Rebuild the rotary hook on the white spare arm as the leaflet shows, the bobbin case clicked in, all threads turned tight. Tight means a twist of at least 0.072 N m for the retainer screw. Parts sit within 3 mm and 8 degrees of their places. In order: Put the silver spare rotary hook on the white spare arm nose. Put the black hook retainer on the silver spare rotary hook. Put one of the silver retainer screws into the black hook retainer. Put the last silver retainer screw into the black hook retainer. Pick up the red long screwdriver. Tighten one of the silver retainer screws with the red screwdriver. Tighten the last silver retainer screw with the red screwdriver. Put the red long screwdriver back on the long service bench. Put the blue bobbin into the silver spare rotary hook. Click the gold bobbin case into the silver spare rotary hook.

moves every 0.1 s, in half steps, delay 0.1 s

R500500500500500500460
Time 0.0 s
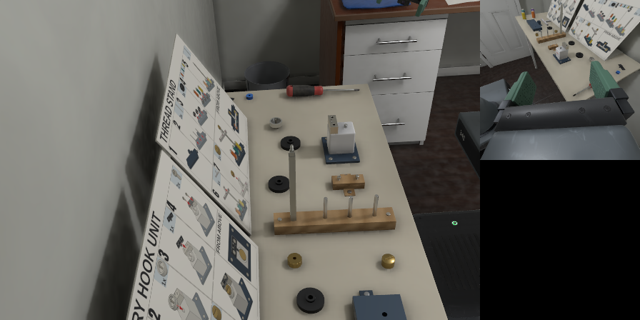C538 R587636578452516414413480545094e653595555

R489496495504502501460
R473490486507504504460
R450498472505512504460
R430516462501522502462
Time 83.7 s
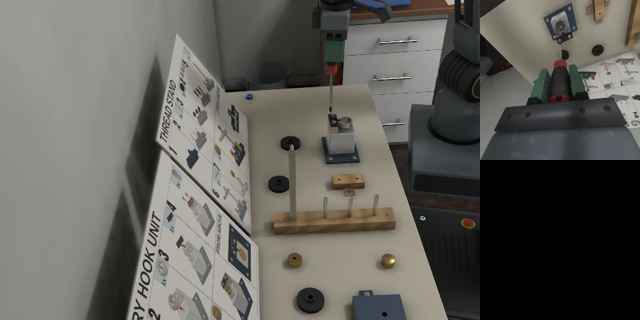C538 R536633511500600500490500401032e615593541

R500500500501396502500
R500500500502396501500
R500498500502396501500
R500500500501396502500
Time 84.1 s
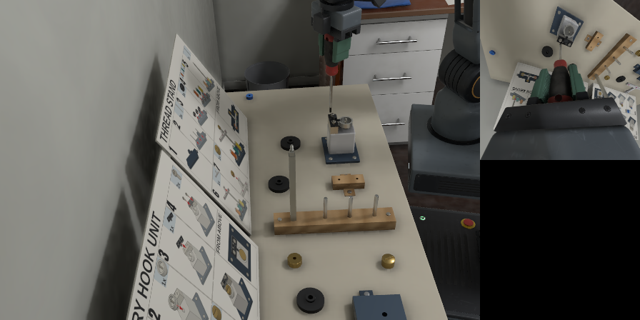C538 R536633511500600500564500423032e615593541

R500500500501396502500
R502498501501394502500
R500498500501394502500
R500500500501396502500
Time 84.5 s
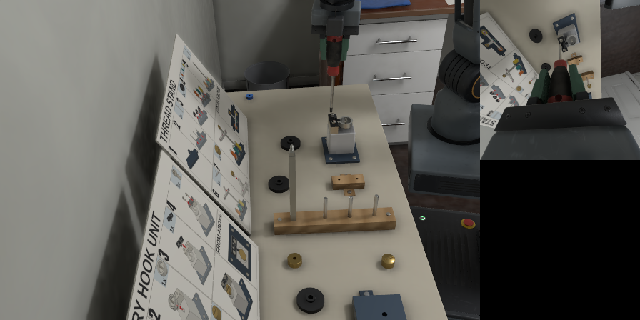C538 R536633511499600500600501492032e616593541

R500500500502396501500
R500502500502402501500
R500508500500438500500
R499514502500478500500
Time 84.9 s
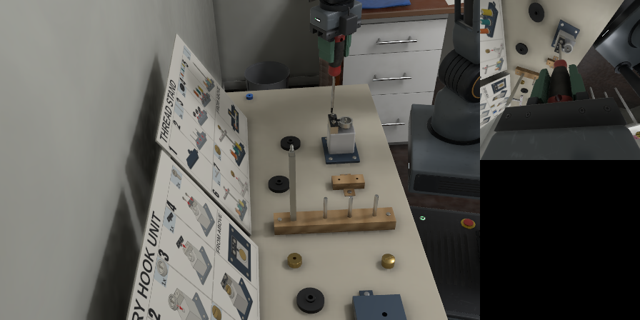C538 R536633511499600499580501560032e616593541

R499510502
hold
R500506500
hold
R500506500500508500500
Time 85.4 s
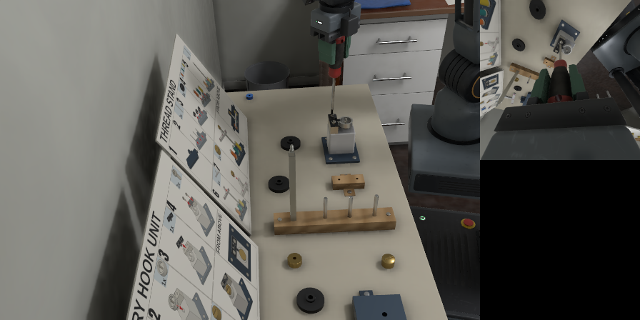C538 R536634511499600499577501564032e616593541

R500506500501546498500
R498506499501584498500
R498508499499602498500
R498508499498606499500
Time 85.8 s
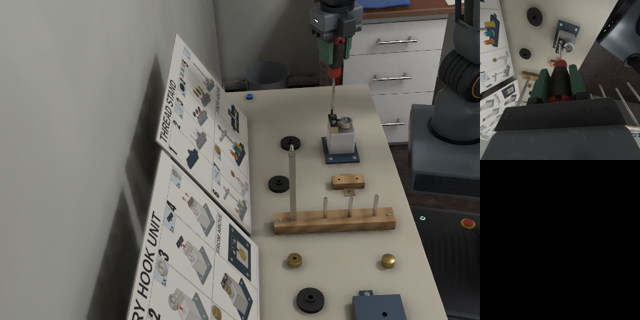C538 R536634511499600499593501536032e616593541

R498508499498608499500
R498508499498606499500
R498508499498606499500
R498508499498606499500
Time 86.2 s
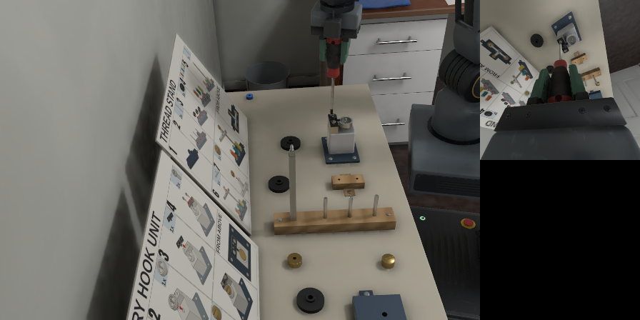C538 R537634511499600500591501458032e616593541

R496508499498608499500
R496508499498608499500
R496508499498606499500
R498508499498608499500
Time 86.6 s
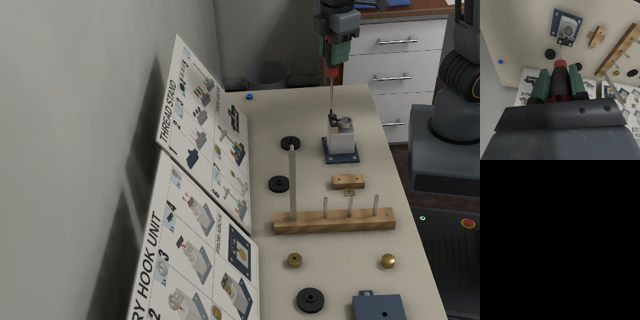C538 R537634511500600500534500406032e616593541

R498508499500608500500
R498508499500608500500
R498508501501608498500
R498508501499608498500
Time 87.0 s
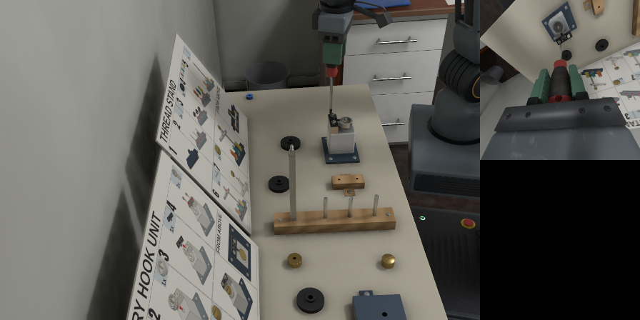C538 R537634511500600500457500410032e616593541

R499508502501610498500
R499508502501608498500
R499508502501608498500
R499508502501608496500
